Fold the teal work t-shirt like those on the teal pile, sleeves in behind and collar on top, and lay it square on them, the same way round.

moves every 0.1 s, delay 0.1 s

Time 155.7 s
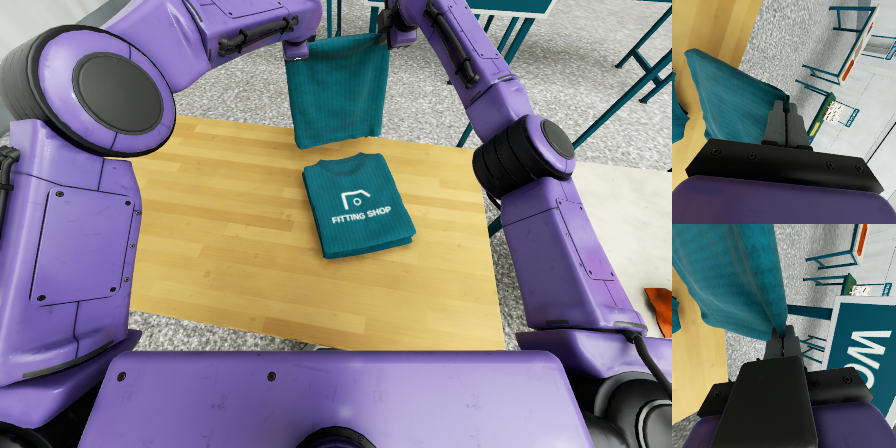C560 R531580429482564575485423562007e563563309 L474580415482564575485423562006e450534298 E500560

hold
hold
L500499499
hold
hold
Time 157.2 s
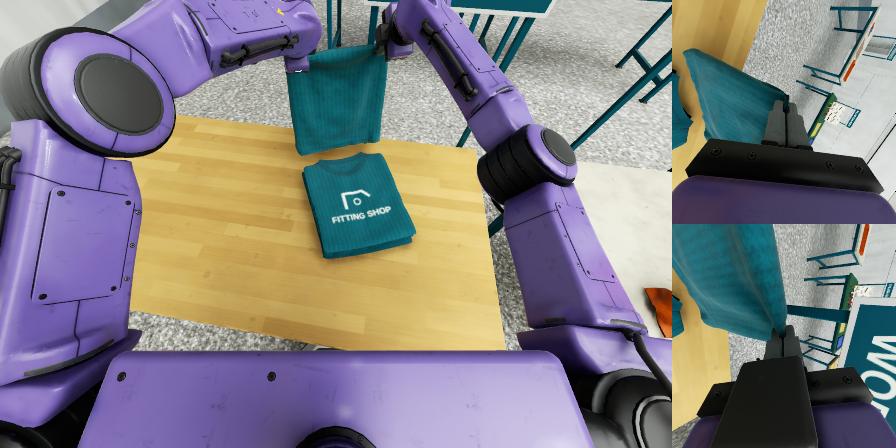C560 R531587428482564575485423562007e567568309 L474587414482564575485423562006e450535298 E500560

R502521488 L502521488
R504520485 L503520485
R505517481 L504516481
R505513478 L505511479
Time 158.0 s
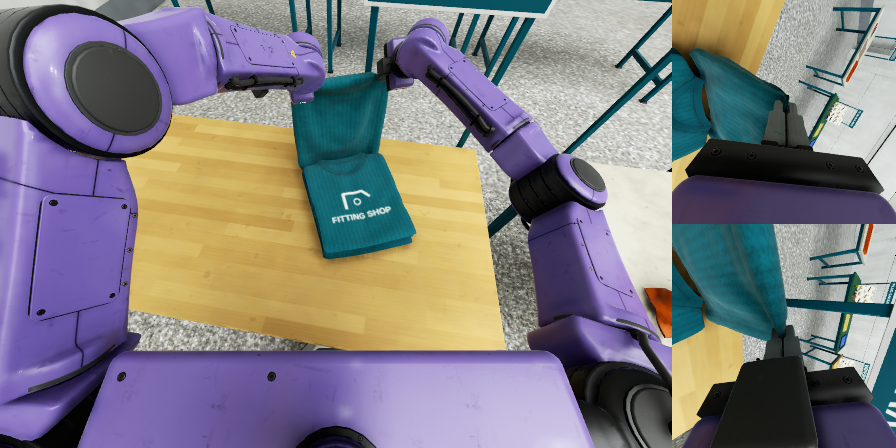C560 R533597418482564575485423562007e585578306 L476597404482564575485423562006e454528293 E500560

R507507472 L506508472
R506509472 L506509472e506487486
R506509473 L505509472e500489489
R506510473 L506510473e495490492
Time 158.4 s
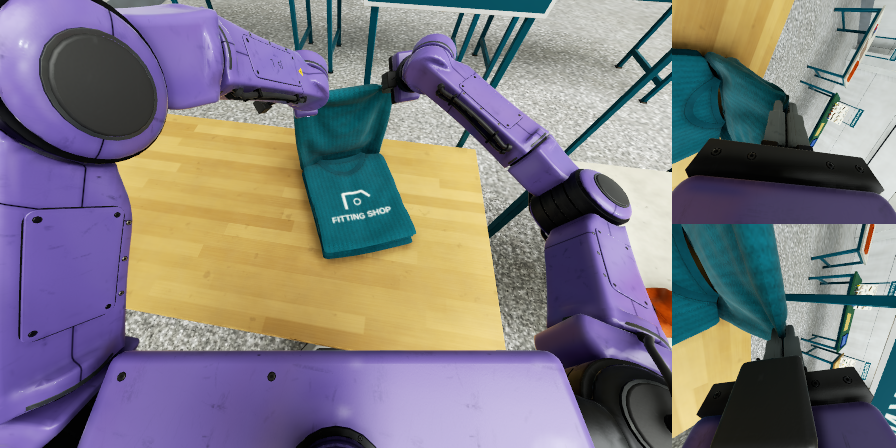C560 R535600409482564575485423562007e594581302 L478600395482564575485423562006e458523287 E500560

R506510474 L506510474e495492493
R506511475 L506511475e494494495
R506512476 L506511476e494495497
R506513477 L505512477e498496496
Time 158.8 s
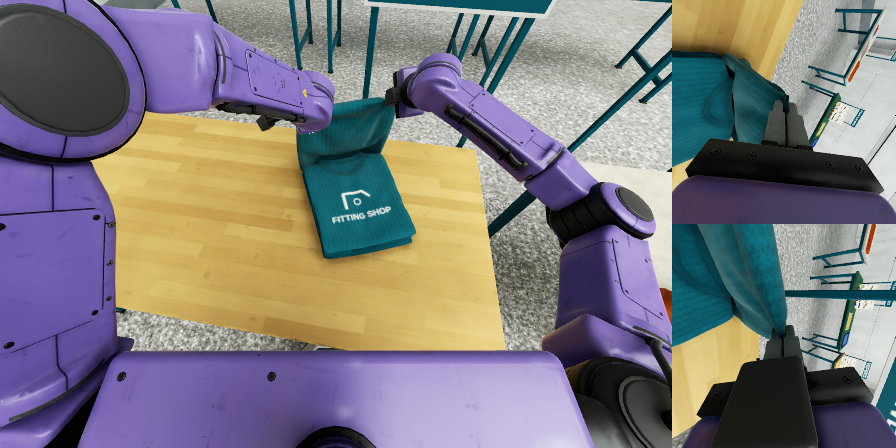C560 R537603400482564575485423562007e602583297 L481603386482564575485423562006e457520285 E500560

R505513478 L505513478e503496495
R504514480 L505514479e502498497
R504513481 L505514481e498499500
R504514483 L504514482e498500501
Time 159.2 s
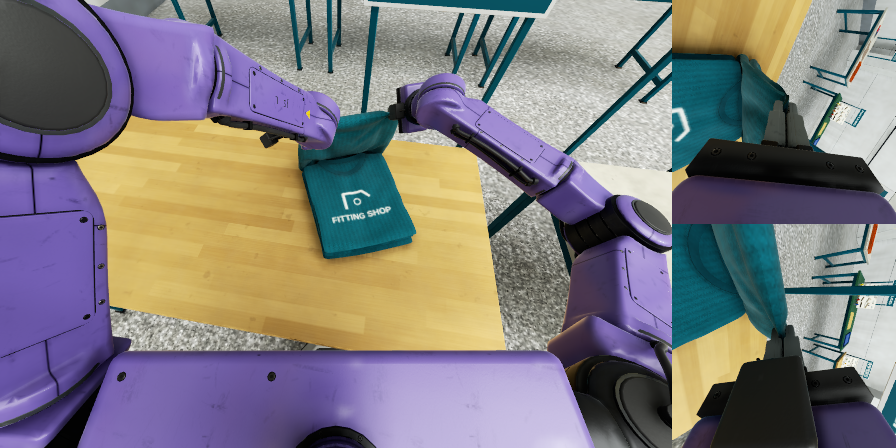C560 R539607393482564575485423562007e607585293 L482607379482564575485423562006e457519283 E500560

R504513485 L503513485e498501502
R502511487 L503511487e499501502
R502508491 L502507491
hold
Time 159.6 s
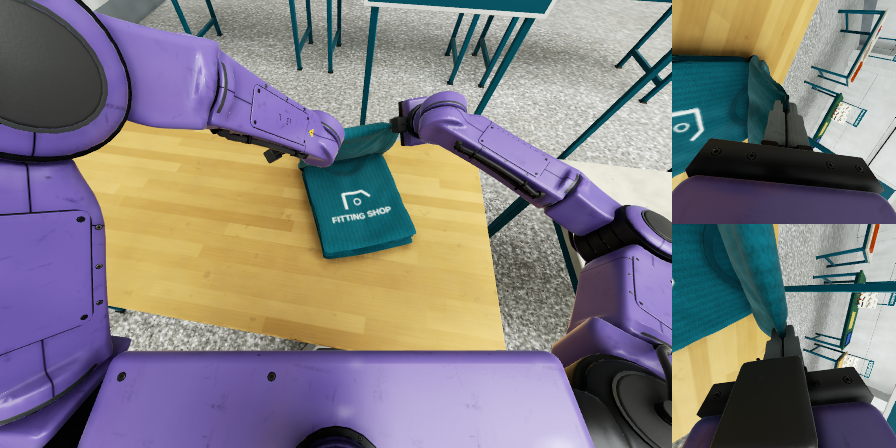C560 R541612387482564575485423562007e611587290 L484612374482564575485423562006e456519284 E500560

hold
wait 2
R500499499
hold
hold
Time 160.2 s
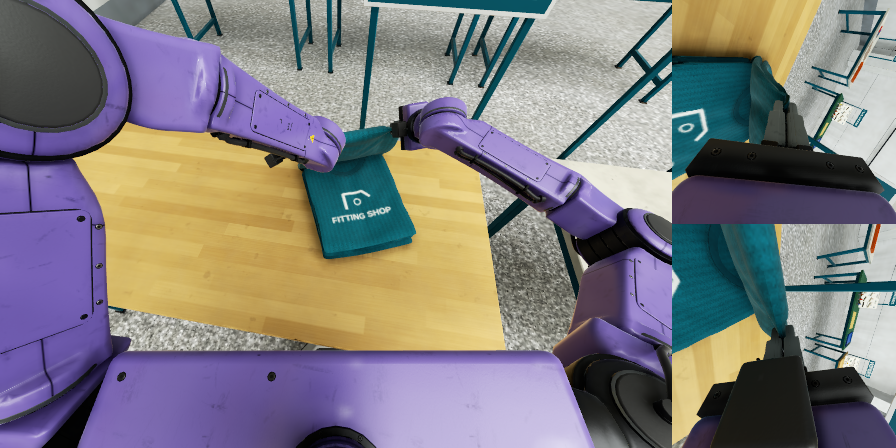C560 R541613386482564575485423562007e612587289 L484613372482564575485423562006e456519284 E500560

hold
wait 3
R501503496 L501503495
R502507491 L502507490
R503511486 L504511485e500502501
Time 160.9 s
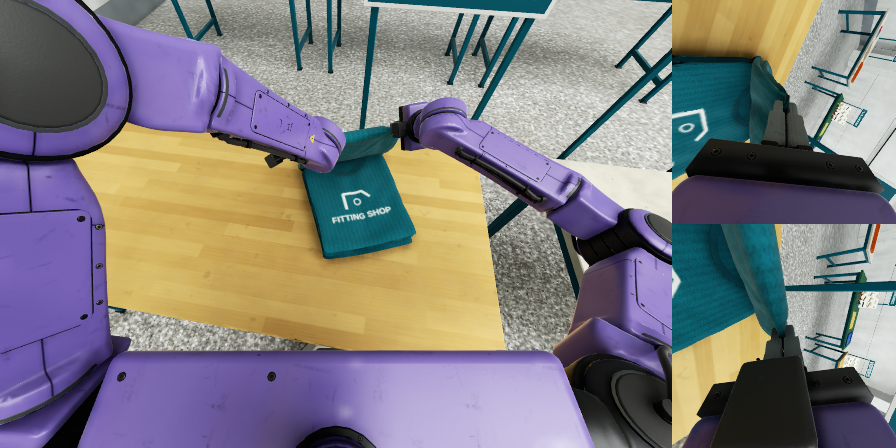C560 R541613386482564575485423562007e612587289 L484613372482564575485423562006e456519284 E500560

R504513483 L504512483e495503505
R505514481 L505514481e496504505
R505515480 L504516480
R505517478 L505517479
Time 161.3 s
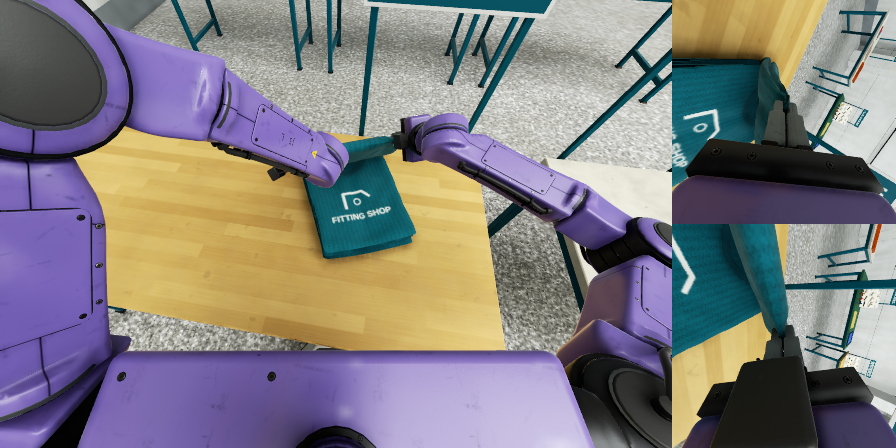C560 R542617380482564575485423562007e615588285 L485617366482564575485423562006e456520285 E500560

R505518477 L505518477e505504503
R506519476499499501500 L506518476e500507507
R505520475 L506520475e499508509
R505521475 L506521475e499510510
